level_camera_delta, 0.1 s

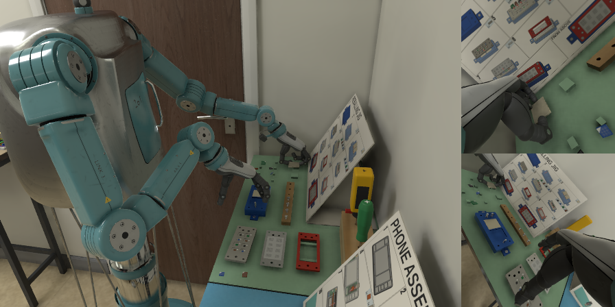R 2 506 740, 0 100 0, 99 0 12, 96, tips 15 -12 123, 21 106 124, 4 106 125. L 207 619 1106, 2 100 0, -97 2 22, 22, tips 16 -20 107, 17 -71 108, 6 -43 74. Base. Camera 624, -3 45 89, 100 6 0

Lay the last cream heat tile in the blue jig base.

Rt500500500 L500500500500500500497t500497499i500503499m500500497
